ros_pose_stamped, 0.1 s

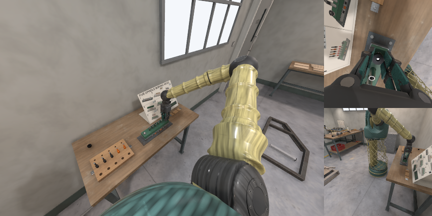R 615 -539 915, 0 1 -100, -100 -4 0, 27. Base. Camera 114 -58 1608, 57 -51 -64, -66 -75 0
pose: {position: {x: 0.6145, y: -0.5394, z: 0.9147}, orientation: {x: -0.722, y: 0.691, z: 0.003, w: 0.004}}
gripper: {position: 0.0271}
base: {forward: 0.0000, left: 0.0000, turn_left: 0.000}

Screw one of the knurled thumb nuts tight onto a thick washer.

pose: {position: {x: 0.6140, y: -0.5408, z: 0.9153}, orientation: {x: -0.545, y: 0.839, z: 0.002, w: 0.000}}
gripper: {position: 0.0000}
